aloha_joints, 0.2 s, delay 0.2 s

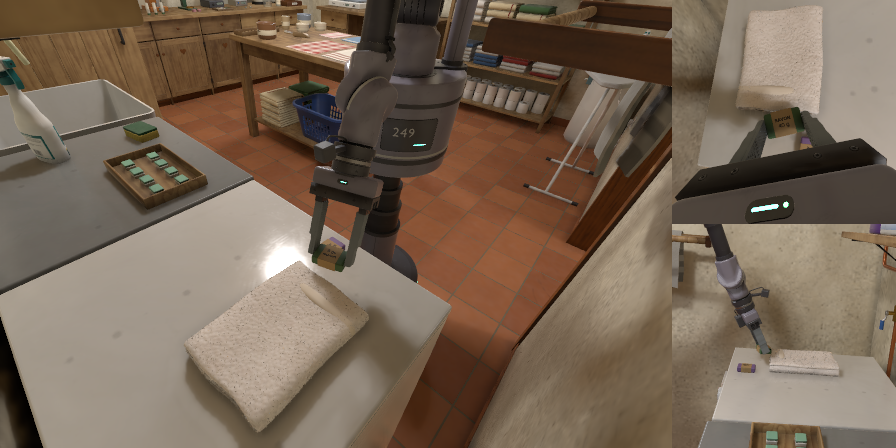R joints 22 54 104 24 -6 165, 555 -219 72, 41 -20 -89, -47 -88 -2, 60. Torso joints 258. Camera 945 -243 469, -76 6 -65, 4 100 3
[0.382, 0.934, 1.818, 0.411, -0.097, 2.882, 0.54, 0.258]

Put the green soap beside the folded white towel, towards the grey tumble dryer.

[0.484, 0.899, 1.765, 0.360, -0.003, 2.832, 0.47, 0.258]
